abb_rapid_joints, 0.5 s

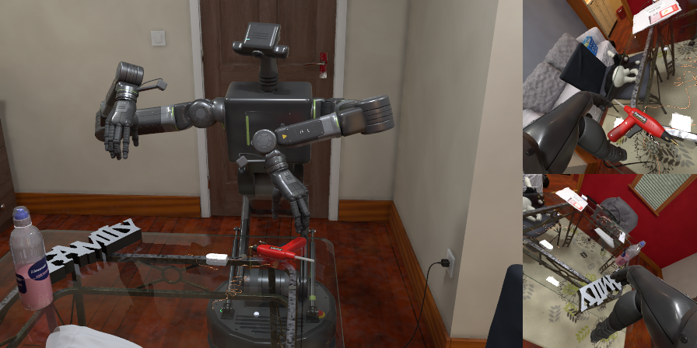R joints 23 80 32 129 88 -101 34, 366 -386 253, 0 0 -100, 100 0 0, 96, tips 15 -12 123, 21 106 124, 4 106 125, -13 107 122, -28 104 102. L joints 115 18 -106 110 73 -101 134, 486 76 91, 0 0 -100, -71 -70 0, 85, tips 15 3 125, 24 -97 126, 6 -98 126, -10 -40 66, -21 -39 59. Torso joints 169. Camera 1723 112 685, -93 -8 -35, -8 100 -1
T_ROB_R: MoveAbsJ [23.0,80.4,32.1,128.5,87.6,-101.0,33.8], vmax, fine, tool0;
T_ROB_R: g_MoveTo 96.0;
T_ROB_R: Set_thumb [14.9,-12.0,123.1];
T_ROB_R: Set_index [21.1,105.6,124.2];
T_ROB_R: Set_middle [3.9,106.3,125.3];
T_ROB_R: Set_ring [-12.6,106.7,121.6];
T_ROB_R: Set_little [-28.2,104.3,102.2];
T_ROB_L: MoveAbsJ [115.0,18.2,-105.9,109.5,73.0,-100.8,133.9], vmax, fine, tool0;
T_ROB_L: g_MoveTo 85.4;
T_ROB_L: Set_thumb [15.0,2.7,124.6];
T_ROB_L: Set_index [24.0,-97.2,125.9];
T_ROB_L: Set_middle [5.8,-98.2,125.5];
T_ROB_L: Set_ring [-9.7,-40.3,66.0];
T_ROB_L: Set_little [-21.3,-39.3,59.3];
Set_torso [168.8];

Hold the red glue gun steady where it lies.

T_ROB_R: MoveAbsJ [23.0,80.3,32.2,128.6,87.6,-101.3,33.7], vmax, fine, tool0;
T_ROB_L: MoveAbsJ [113.1,15.4,-108.9,105.4,74.9,-101.1,142.2], vmax, fine, tool0;
T_ROB_L: g_MoveTo 87.8;
T_ROB_L: Set_thumb [15.1,4.4,124.1];
T_ROB_L: Set_index [24.0,-98.0,125.7];
T_ROB_L: Set_middle [5.8,-98.9,125.5];
T_ROB_L: Set_ring [-9.7,-40.3,66.3];
T_ROB_L: Set_little [-21.2,-39.4,59.7];
